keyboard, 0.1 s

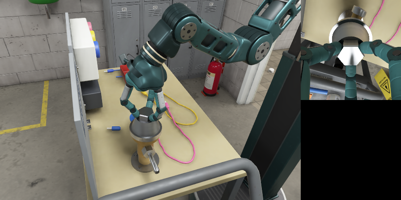R -2 377 452, 0 100 0, 98 0 21, 33, tips 0 -25 151, 21 12 151, -22 13 151. Camera 583, 2 60 80, 100 -3 0

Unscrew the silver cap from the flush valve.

> x6 thumb 0 -7 2 index 9 5 3 middle -9 5 3
